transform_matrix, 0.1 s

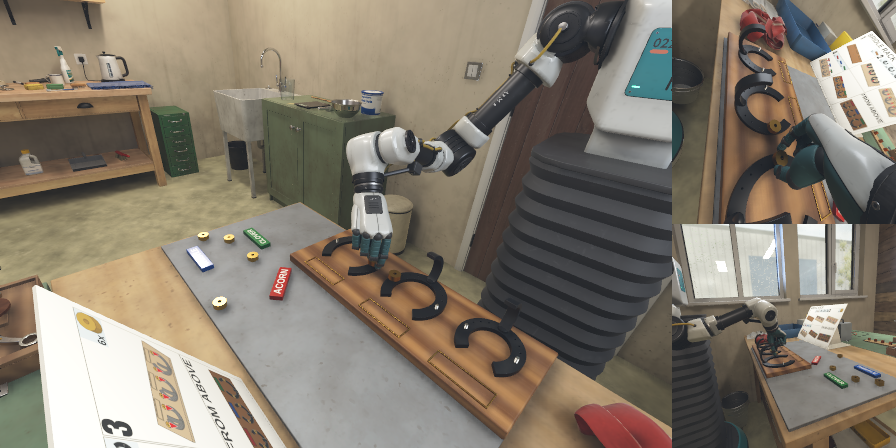R 452 -294 55, 0 0 -100, 63 78 0, 9, tips 11 29 125, 19 62 126, 7 45 70, -10 41 61, -22 41 56. Base. Camera 910 15 447, -64 -59 -50, -70 71 5
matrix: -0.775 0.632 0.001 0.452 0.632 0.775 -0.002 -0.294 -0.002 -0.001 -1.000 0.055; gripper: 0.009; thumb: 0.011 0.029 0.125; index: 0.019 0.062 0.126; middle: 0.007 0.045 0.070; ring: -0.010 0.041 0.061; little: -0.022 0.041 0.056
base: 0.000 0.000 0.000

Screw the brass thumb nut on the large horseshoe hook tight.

matrix: -0.775 0.632 0.000 0.452 0.632 0.775 -0.003 -0.294 -0.002 -0.002 -1.000 0.055; gripper: 0.000; thumb: 0.019 0.040 0.121; index: 0.016 0.052 0.123; middle: 0.007 0.045 0.069; little: -0.021 0.041 0.055
